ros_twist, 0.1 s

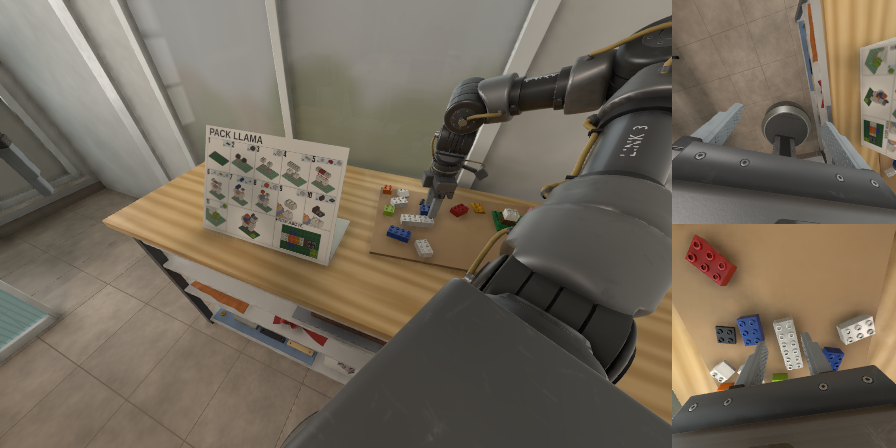R 339 -596 73, 0 -1 -100, -68 74 0, 47. L 609 169 302, 0 0 -100, 0 -100 0, 110. Base. Head -39 43. Camera 115 -53 489, 57 -46 -68, -63 -78 0

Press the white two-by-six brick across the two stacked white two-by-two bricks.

right_twist: {linear: {x: 0.047, y: 0.055, z: -0.006}, angular: {x: 0.00, y: 0.00, z: 0.00}}
right_gripper: {position: 0.047}
left_twist: {linear: {x: 0.000, y: 0.000, z: 0.000}, angular: {x: 0.00, y: 0.00, z: 0.00}}
left_gripper: {position: 0.110}
cmd_vel: {linear: {x: 0.000, y: 0.000}, angular: {z: 0.00}}
head: {pan: 0.00, tilt: 0.00}
